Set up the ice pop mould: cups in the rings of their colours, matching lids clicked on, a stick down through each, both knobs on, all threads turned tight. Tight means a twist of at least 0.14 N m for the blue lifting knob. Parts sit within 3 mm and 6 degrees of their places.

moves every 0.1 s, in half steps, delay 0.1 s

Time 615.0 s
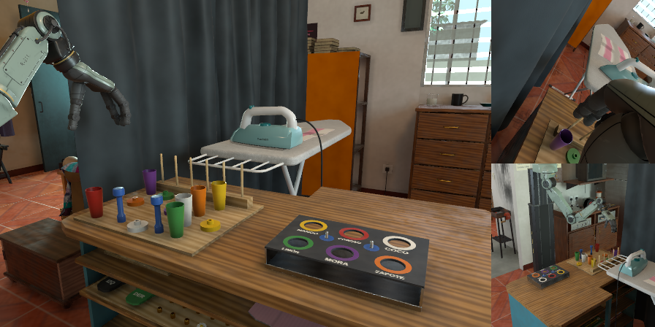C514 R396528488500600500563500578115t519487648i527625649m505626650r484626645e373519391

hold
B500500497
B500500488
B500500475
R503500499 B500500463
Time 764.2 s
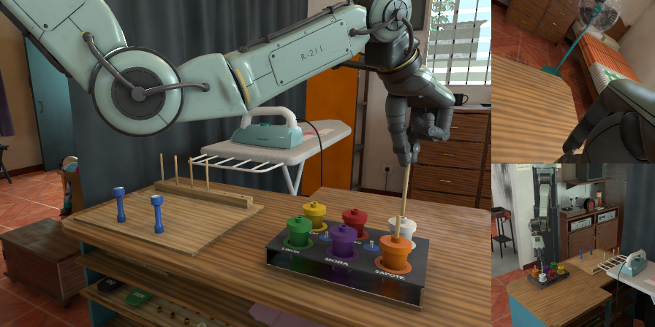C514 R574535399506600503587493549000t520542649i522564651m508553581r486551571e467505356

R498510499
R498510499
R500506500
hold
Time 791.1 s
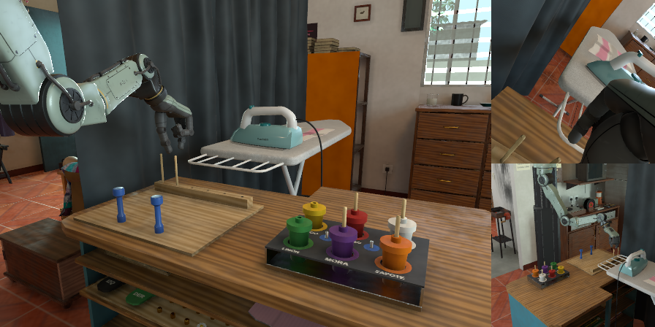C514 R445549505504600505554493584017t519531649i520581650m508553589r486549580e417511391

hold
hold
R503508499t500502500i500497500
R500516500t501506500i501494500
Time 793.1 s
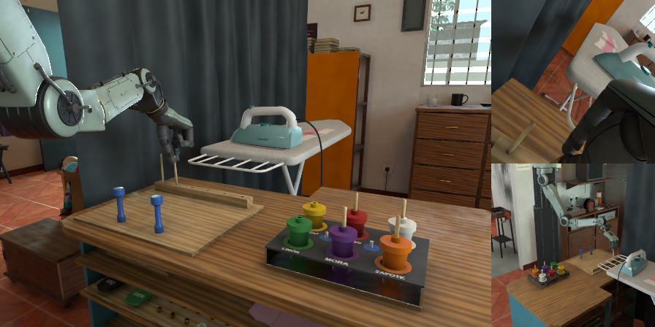C514 R445557505504600506554493584000t519541649i523561650m508553583r486549575e417511390

R501456498500502500500t501508498i500499499m500500496r500501497
R511466487t502508498
R521480473500502500500m500500499r500501498
R537486449500506500500i500500499m500500501r500501500
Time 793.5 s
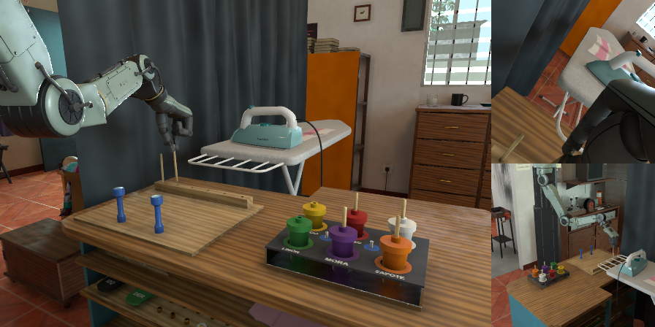C514 R446548504504600506554493584000t519540649i523561650m508553579r486550571e417511390

R552486429500508500500
R567486410498508499500r500500501
R577484399498508499500
R581484394497510501500m500500501
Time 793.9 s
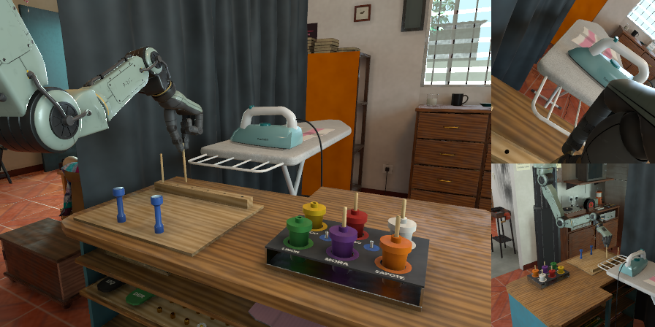C514 R457545490504600506558493581000t519540649i522561650m508553579r486551571e419516380

R579486393497510501500
R578486395498510499500r500499501
R580484396498510499500
R580484396500510500500
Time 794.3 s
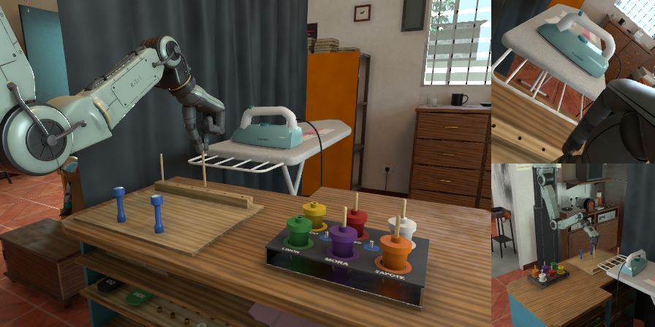C514 R474541466504600506564493576000t519540649i522561650m508553580r486550571e421521366

R581484394498510499500
R581484394498510499500
R578484395498510499500
R578484395498510499500
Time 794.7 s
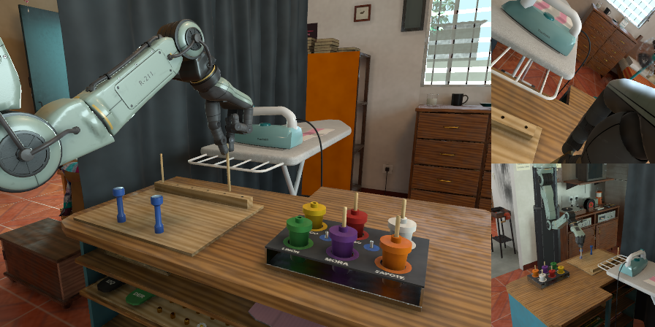C514 R492538443504600506569493572000t519540649i523561650m508553580r486550572e423523357

R580484396498510499500
R581484394498512499500
R580484396498510499500
R573486406498508499500
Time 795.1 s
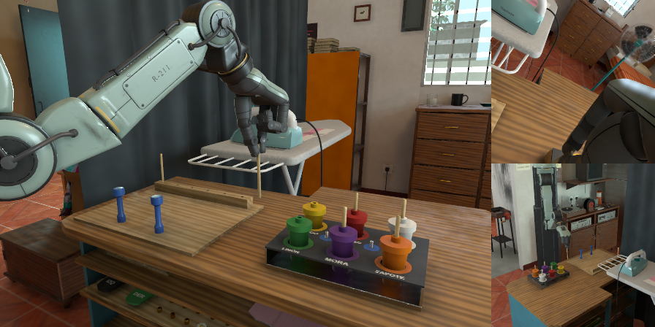C514 R509534420505600505575493566000t519540649i523561650m508553580r486550572e426523352

R563488417498508499500
R545492439498508499500
R529500461
R514512483498502499500
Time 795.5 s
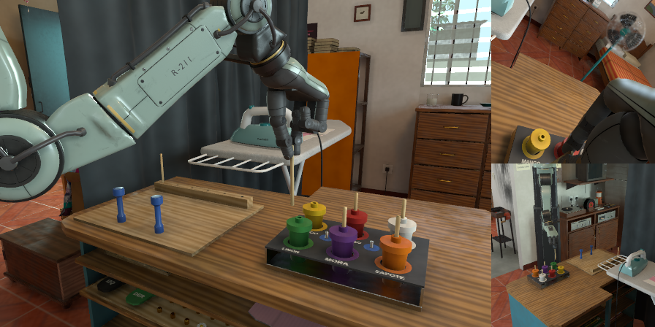C514 R523531402505600505578493562000t519540649i522561650m508553580r486550572e432522349

R504520495
R500514500
hold
hold
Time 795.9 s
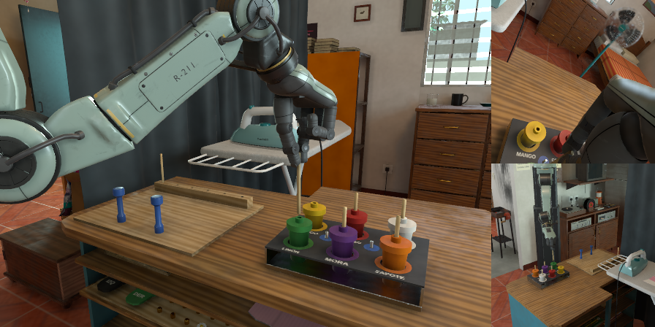C514 R525534399505600504579493561000t519540649i523561650m508553580r486550572e431522348

R501504503
R503508503
R502508501
R500506500
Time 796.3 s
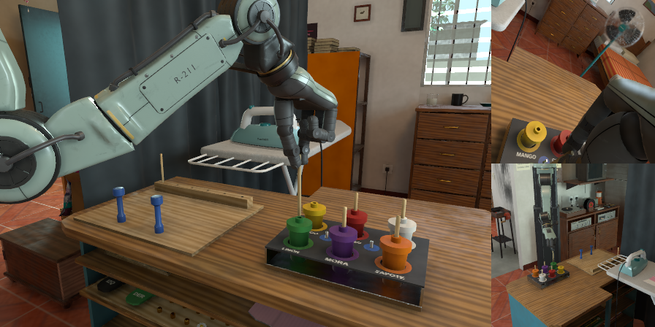C514 R525535400505600504579494561000t519540649i523561650m508553580r486550572e431522348

R500510500
R500510500
R500506500
hold
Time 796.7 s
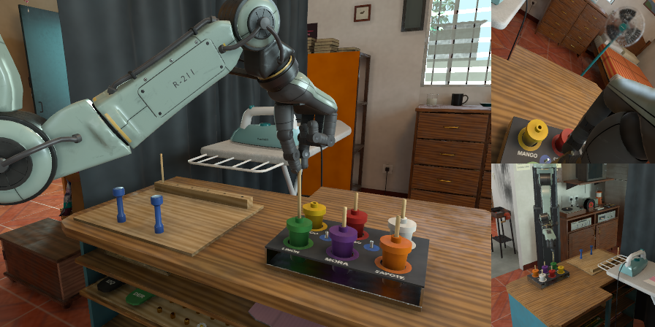C514 R525537400505600504579493561000t519540649i523561650m508553580r486550572e430522348

hold
R500500500
R500502500
R501510503499502502500
R505520504496502505500
R507532504496500507500
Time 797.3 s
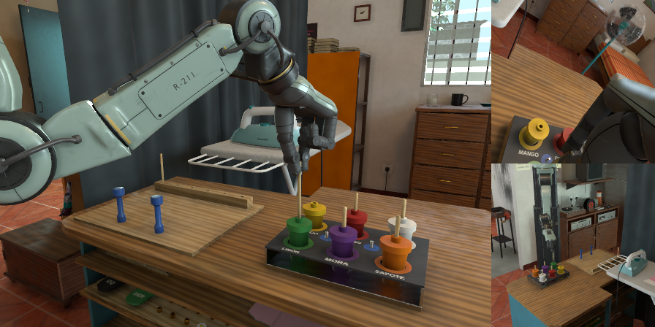C514 R525539400504600503580495560000t519540649i522561650m508553580r486550572e430522348

R507542504496500507500
R503552503
R500558500
R498550499
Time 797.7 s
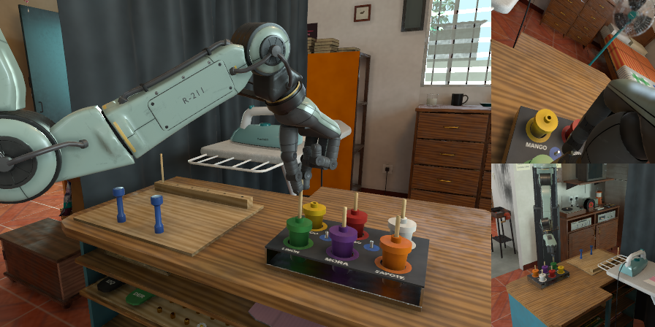C514 R526549401500600501580500560000t519540649i523561650m508553580r486550572e431522348

R500536500
R500524500
R500516500
R498508499
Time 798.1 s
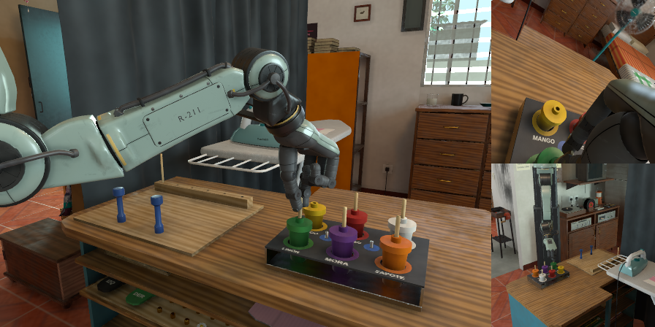C514 R526557401500600501580499560000t519540649i522561650m508553580r486550572e428523347

hold
hold
hold
Rt501504499
R500498500t500499500
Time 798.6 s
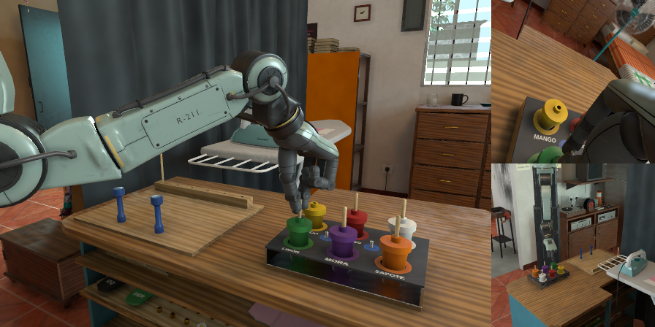C514 R526557401500600501580499560000t519540649i523561650m508553580r486550572e428523347

Ri500501500
R502496501i500502501
R502484501t500501499i499504501
R500470500t500500499i499504501
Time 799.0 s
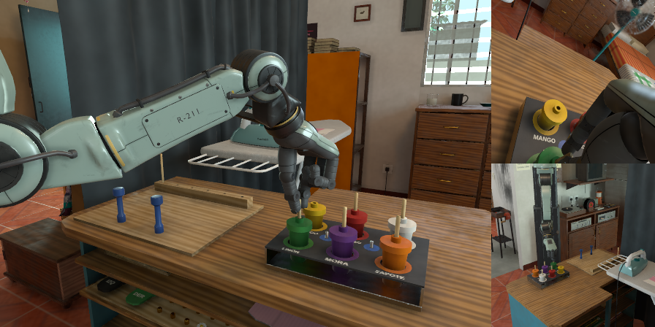C514 R526556401500600501580499560000t519537649i523561650m508553580r486550572e428523347

R498448499500498500500t501496500i499507502
R497430503500494500500t500493500i498513501m500500504r500499504
R483436520500492500500t500491500i497520501m500500507r500499506
R466454541500492500500t500491500i498515499m500500507r500499506
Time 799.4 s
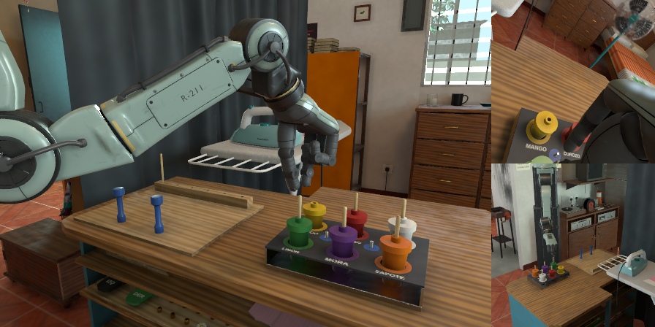C514 R526544401501600501578498563009t519533649i521569651m508553583r486549574e431522348

R445476566500492500500m500499504
R431492583500492500500t500497500i500503499m500500502r500500502
R421498594502492501500t500501500m500500502
R417496599502490501500
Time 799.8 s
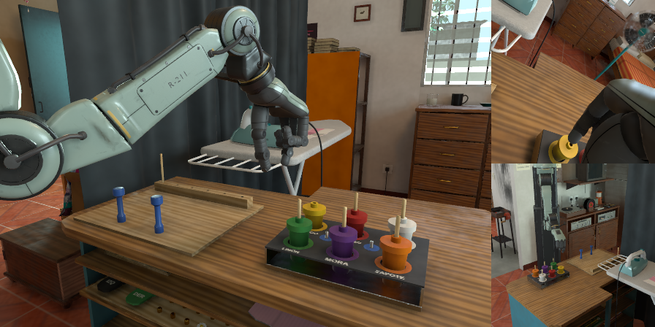C514 R513540417501600501574498567022t519526649i520581650m508552588r486548579e429522351

R417498601502490501500t500503500
R417498601503490499500t500503500
R417498601503490499500t500503500
R415498601502490501500
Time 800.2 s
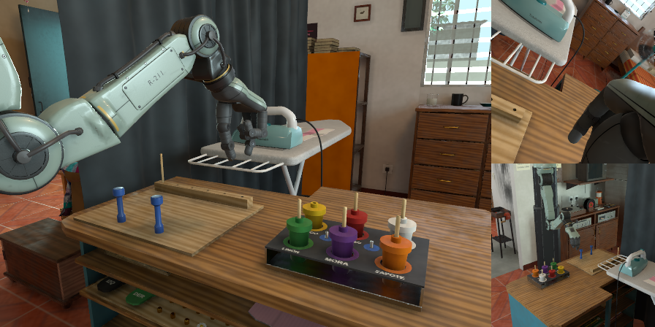C514 R494539439502600502569497572019t519529649i520582650m508553590r486548579e424522356

R415498601502490501500
R417496601502490501500
R417496601502490501500
R417496601504490499500
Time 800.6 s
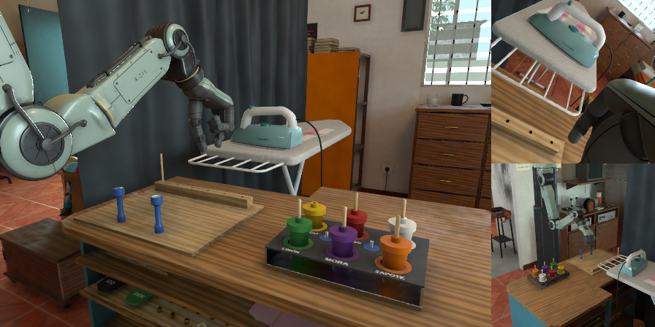C514 R475538462502600502564497577018t520530649i520582650m508553590r486548579e423521365

R417498601504490499500
R415498601502490501500
R415496601502490501500
R417496601503490499500
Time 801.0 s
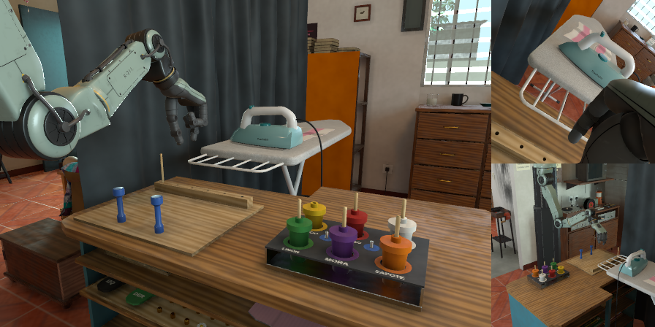C514 R456538484503600503558496582018t520530649i520582650m508553590r486548579e420517377

R420496598503490499500
R423498595504490499500
R432504581504492501500
R448514563502494501500
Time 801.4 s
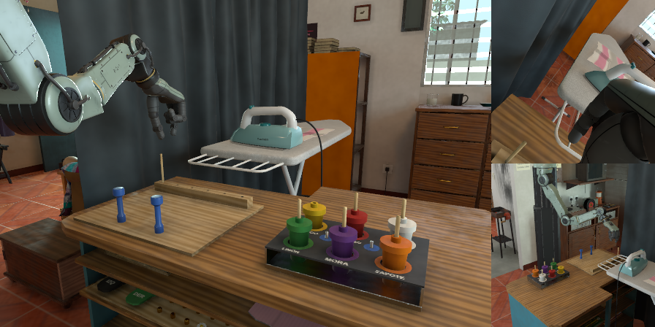C514 R438538506503600505551494586018t520530649i520582650m508553590r486548579e416510392

R468538540502494501500
R488558519503494499500
R499554504503494499500
R503538499
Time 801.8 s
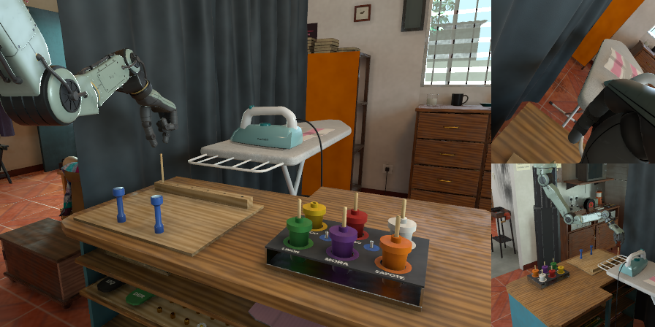C514 R432547513504600505548494588018t520530649i520582650m508553590r486548579e413507398

R505520497
hold
hold
hold
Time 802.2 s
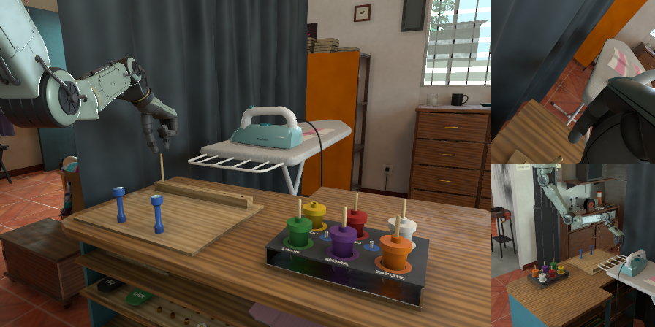C514 R432550513504600506547493588018t520530649i520582650m508553590r486548579e413508396

R501508498t500504500i500496500
R501516498t500505500i500495500
R500524500t500505500i501495500
R502528501t500505500i501494500
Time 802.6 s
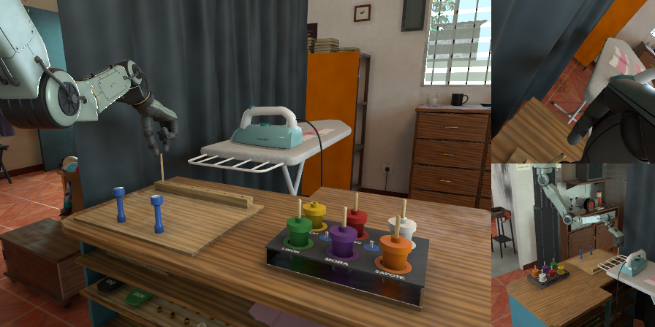C514 R432553513504600506547493588012t520534649i520578650m508553590r486548579e413508396

R500528500t500505500i501495500
R500518500t500505500i500495500
R500508500t499505500i500495500
Rt499505500i500495500
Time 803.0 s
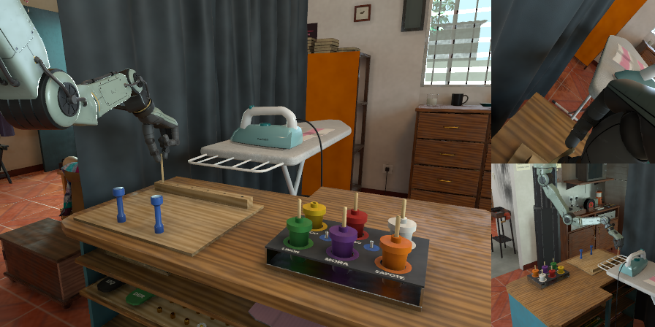C514 R432558513504600506547493588003t520540649i521572650m508553590r486548579e413508396

Rt500505500i501494500
Rt500505500i500494500
hold
Rt501504498i501496498m500500499
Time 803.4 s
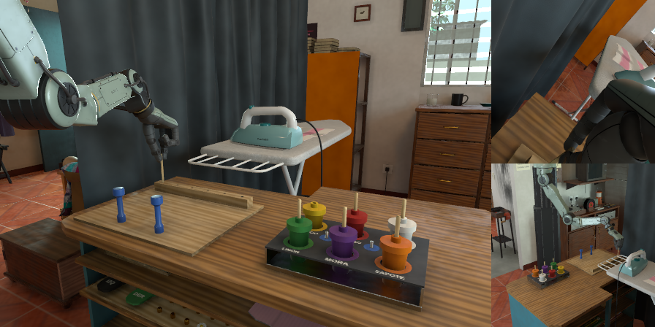C514 R432558513504600506547493588000t519544649i522567651m508553590r486548579e413508395

Rt501508497i501492497m500500496r500500497
Rt502511496i502490496r500500496
R500498500t501509497i502491497m500500496
R501488498t501508497i501493497m500500496r500500497
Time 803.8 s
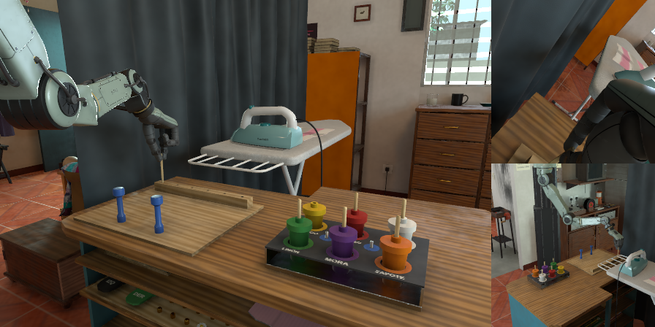C514 R432558513504600506547493588000t519545649i522566650m508553586r486548576e413508395

R500474500t501506498i501494498m500500496r500500497
R500458500m500500496r500500497
R501448498t501505499i501495498m500500496r500501497
R509448492499502502500
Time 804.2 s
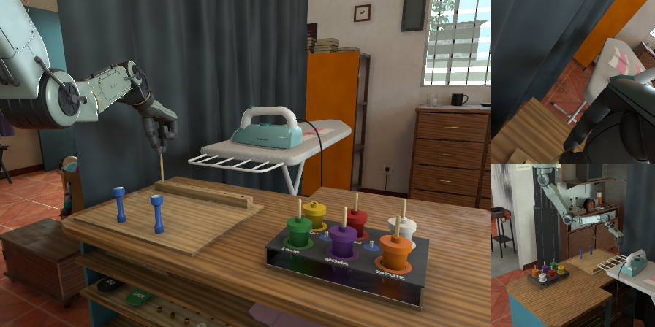C514 R433551513504600506547493588000t519545648i522567650m508553581r486548573e413508396

R520456483499504502500t501505499r500501498
R539470464500506500500i500496499r500501499
R560484446500506500500t501504499m500500501r500501500
R578488428500506500500
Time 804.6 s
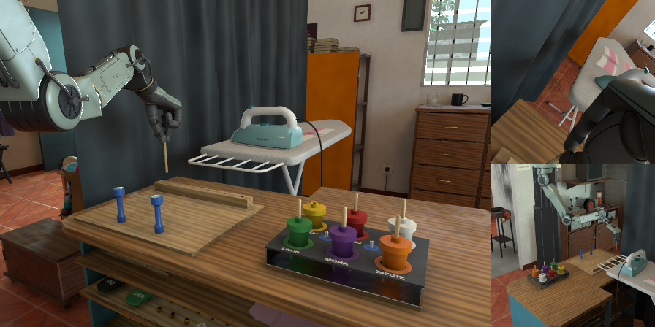C514 R439542507504600506550493586000t519545649i522567650m508553579r486550570e415509394

R590486418498508499500
R595486413498510499500r500500501
R597484414500510500500m500500501
R597486414498508499500
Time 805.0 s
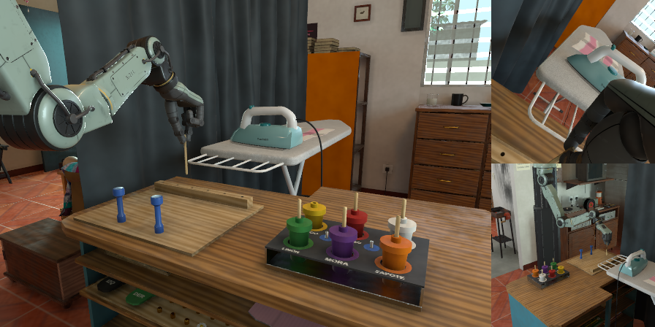C514 R459539489504600506555493583000t519545649i522567650m508553580r486550571e420515383

R595486413498508499500
R596484411498510499500
R598484412498510499500
R597486414498508499500
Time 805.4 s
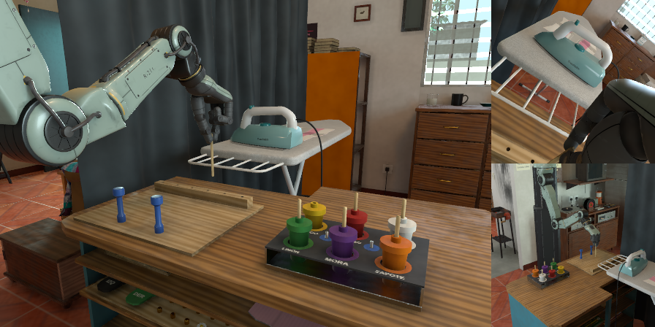C514 R480536470504600506560493579000t519545649i522567650m508553581r486550572e425518373

R597486414498508499500
R595484413498510499500
R595484415500510500500
R595484413500508500500
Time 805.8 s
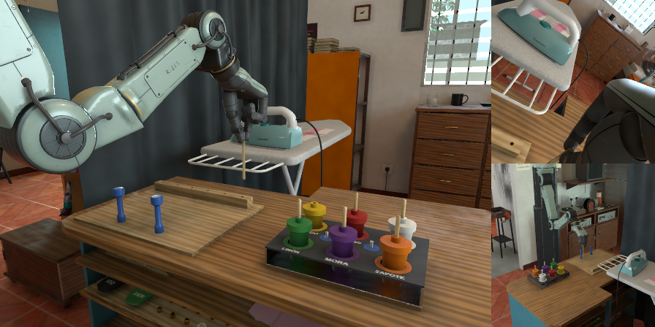C514 R501533451504600505566493575000t519545649i522567650m508553581r486550572e431519366

R595484413498508499500
R595484415498510499500
R592484416498510499500
R580486427498508499500
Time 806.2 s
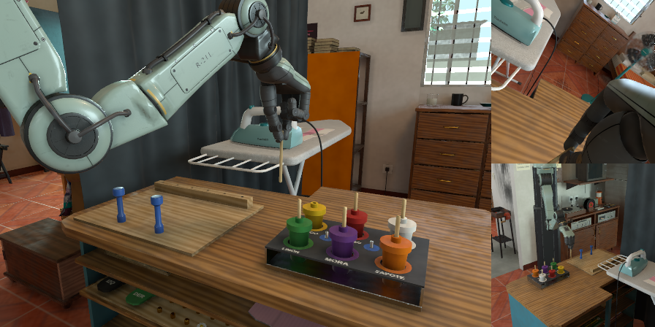C514 R522529432504600505570493571000t519545649i522567650m508553581r486550572e440517362

R565492441498506499500
R545510460499504497500
R527526475501504498500
R512532489500504500500
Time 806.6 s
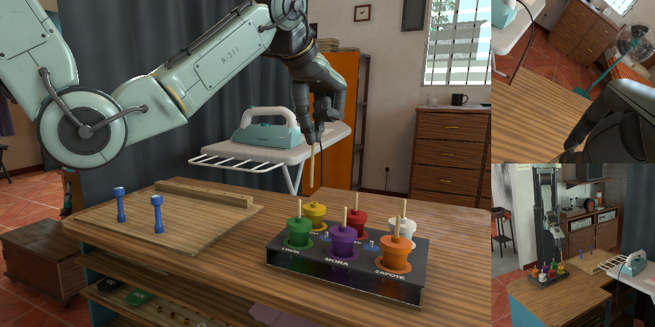C514 R535529420505600505573493568000t519545649i522567650m508553581r486550572e447515359

R503530499
R499518502
hold
hold
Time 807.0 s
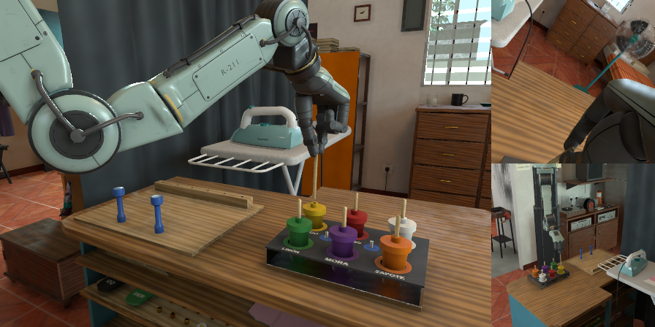C514 R536534419505600504574493567000t519545649i522567650m508553581r486550572e445516358

R499504497
R501508496
R501508496
R500508500
R500510500
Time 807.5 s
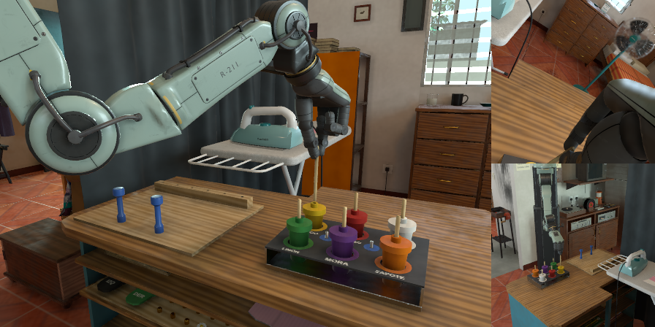C514 R536536419505600504574493567000t519545649i522567650m508553581r486550572e445517357

R498512499
hold
hold
hold
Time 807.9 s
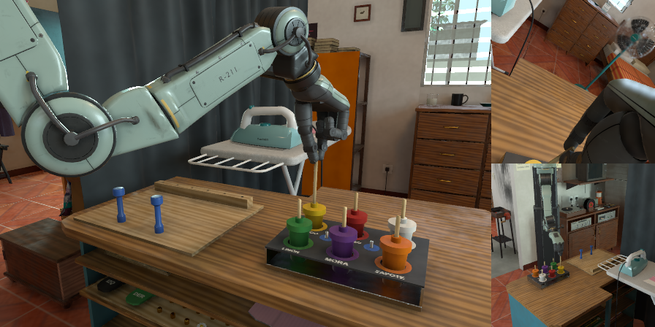C514 R536538419505600504574494567000t519545649i522567650m508553581r486550572e444517357

hold
R501508503498500499500
R501520504
R499534504496500501500
R499544504496500501500
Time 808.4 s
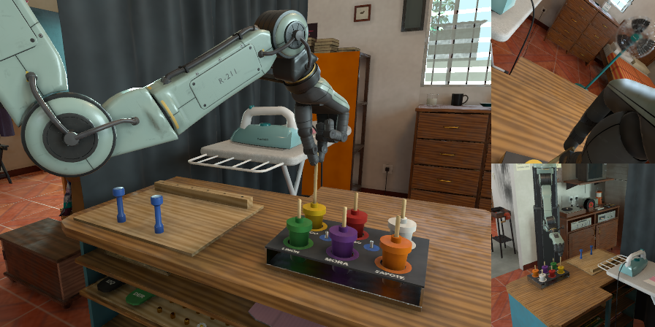C514 R536540419505600504574494567000t519545649i522567650m508553581r486550572e443517357

R499554502
R500560500
R501550498
R498536499
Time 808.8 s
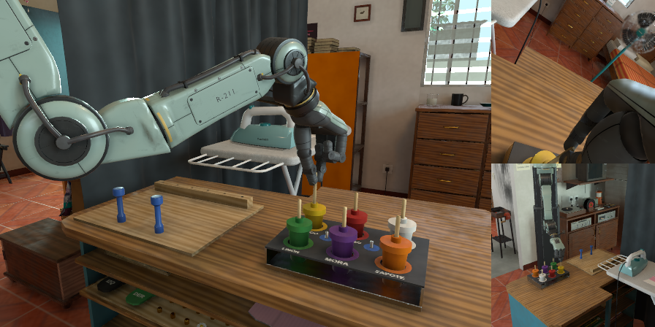C514 R536551419504600501574496567000t519545649i522567650m508553581r486550572e441518356

R500522500
R500514500
R500506500
hold
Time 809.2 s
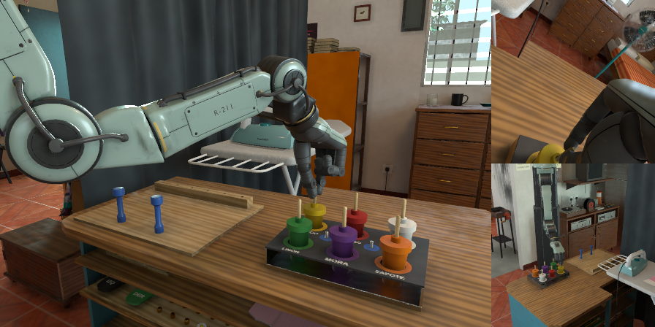C514 R536557419505600502574495567000t519545649i522567650m508553581r486550572e440519356

hold
Rt500502499i500497499
R500498500t500501500i500499500
Rt500499500i500501500
R500496500i500501500
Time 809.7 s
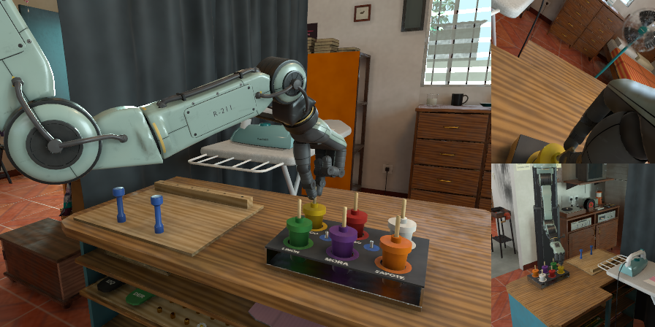C514 R536557419505600502574495567000t519544649i522567650m508553581r486550572e440519356

R500488500t500499500i500501500
R500478500t501499500i500502500
R500464500t500495500i499505500
R500454500t500492500i499508500m500499504r500499504
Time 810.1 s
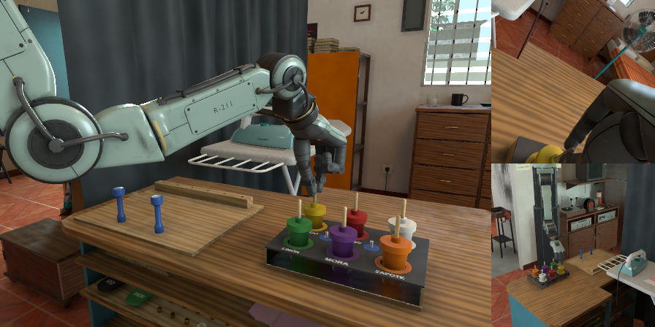C514 R536555419505600502574495567000t519543649i522569650m508553581r486550572e440519356

R500460500t500489500i499510500m500498505r500499506
R500474500t500489500i498511500m500498505r500499506
R500488500t500489500i498511500m500500503r500499504
Rt500489500i499512500m500501502
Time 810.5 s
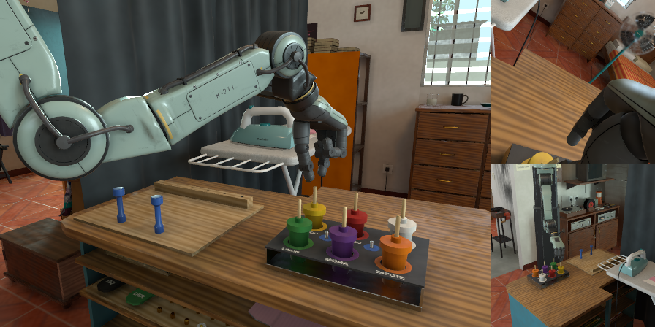C514 R536547419505600502574495567014t519532649i520579650m508551586r486549577e442518357

Rt501488500i500511500m500501502
Rt500491500i500509500m500501502r500500501
hold
hold
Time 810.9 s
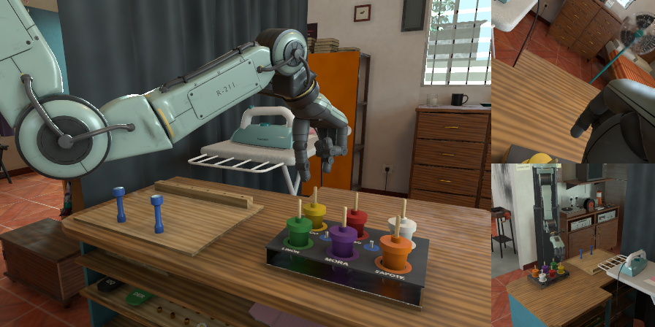C514 R536546419505600502574495567035t520519649i520593650m508552588r486548579e442518357

Rt500496500i501505500m499500505
Rt500487501i504515501m498504524
Rt501481501i506522501m498529550
Rt501479500i508520500m500556552
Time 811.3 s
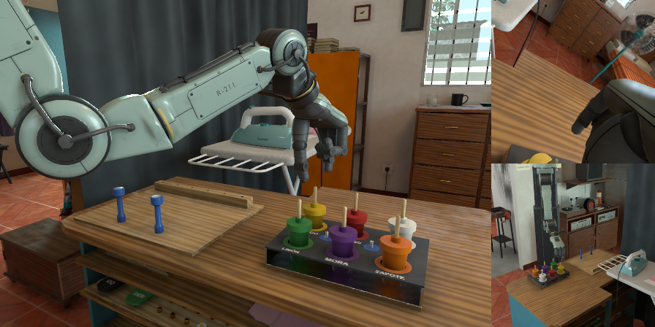C514 R536546419505600502574495567045t519513649i521601651m507552598r486548580e442518357

Rt500482498i504513498m502566533
Ri505508498m502539512
Rm501522501
hold
